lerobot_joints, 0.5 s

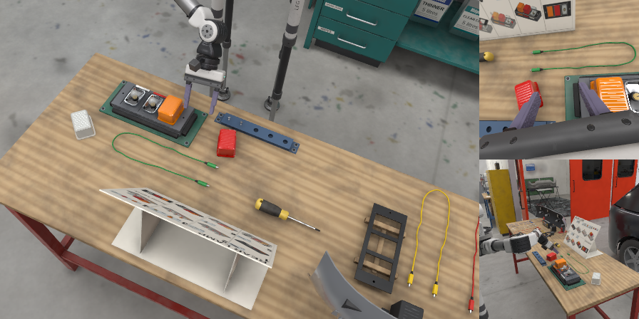R joints 78 105 -95 134 -120 59 71, 718 -75 128, 62 -3 -78, -3 -100 1, 69. Torso joints 672. Base. Camera 1457 122 1106, -52 -4 -86, -20 98 8
{"j1.pos": 78.1, "j2.pos": 104.8, "j3.pos": -94.6, "j4.pos": 134.0, "j5.pos": -119.8, "j6.pos": 59.2, "j7.pos": 70.9, "grip.pos": 62, "t1.pos": 672.1, "forward.pos": 0.0, "left.pos": 0.0, "turn_left.pos": 0.0}

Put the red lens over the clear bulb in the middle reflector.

{"j1.pos": 64.1, "j2.pos": 102.3, "j3.pos": -97.3, "j4.pos": 130.6, "j5.pos": -120.4, "j6.pos": 60.7, "j7.pos": 71.1, "grip.pos": 64, "t1.pos": 672.1, "forward.pos": 0.0, "left.pos": 0.0, "turn_left.pos": 0.0}
